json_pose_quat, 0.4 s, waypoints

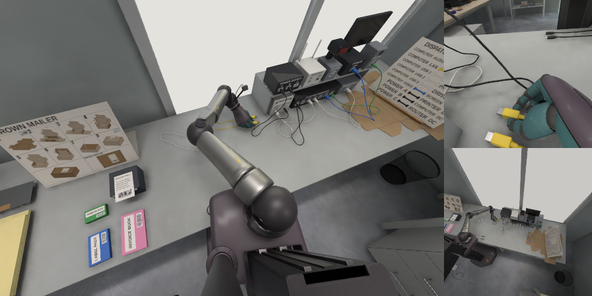R 562 -95 14, 5 -67 -74, -100 -7 0, 4, tips 16 33 125, 15 60 126, 7 44 74, -10 40 66, -21 39 60. Base. Head -6 61. Camera 8 148 751, 48 -6 -87, -11 -99 0
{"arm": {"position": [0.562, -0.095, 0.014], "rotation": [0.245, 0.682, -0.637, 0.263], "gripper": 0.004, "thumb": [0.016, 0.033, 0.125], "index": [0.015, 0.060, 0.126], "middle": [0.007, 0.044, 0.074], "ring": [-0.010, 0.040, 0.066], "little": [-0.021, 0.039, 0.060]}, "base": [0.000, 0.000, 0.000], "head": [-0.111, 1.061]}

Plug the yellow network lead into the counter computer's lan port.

{"arm": {"position": [0.562, -0.095, 0.013], "rotation": [0.244, 0.682, -0.637, 0.263], "gripper": 0.000, "thumb": [0.017, 0.045, 0.121], "index": [0.018, 0.047, 0.122], "middle": [0.007, 0.044, 0.071], "ring": [-0.010, 0.040, 0.063], "little": [-0.020, 0.039, 0.056]}}
